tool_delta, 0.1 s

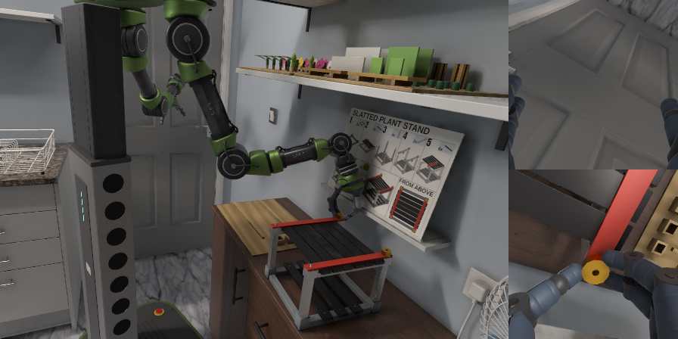R 333 462 978, -7 100 5, -77 -8 63, 17, tips 0 -18 144, 12 17 146, -12 16 146. L -469 360 1947, 1 88 48, -74 33 -59, 126, tips 0 75 145, 12 -74 147, -12 -74 147. Base. Camera 1471, 3 32 95, 100 -8 0

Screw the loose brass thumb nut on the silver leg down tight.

R501500499500495564485t500506498i500495498m500494498 L500500500 B500500500
